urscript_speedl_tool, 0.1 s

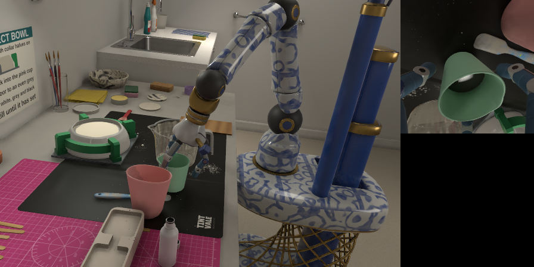R -20 477 820, -27 96 1, -96 -27 6, 94, tips 0 -57 147, 46 27 147, -47 27 147. Base. Camera 549, 4 41 91, 99 -10 0

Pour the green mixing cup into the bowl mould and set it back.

speedl(in_tool([0.002, -0.003, 0.057, 0.00, 0.00, 0.00]), a=5)
rq_move(88)
set_thumb([0.000, 0.000, 0.000])
set_index([0.000, 0.000, 0.000])
set_middle([-0.007, 0.008, 0.010])
set_base([0.000, 0.000, 0.00])
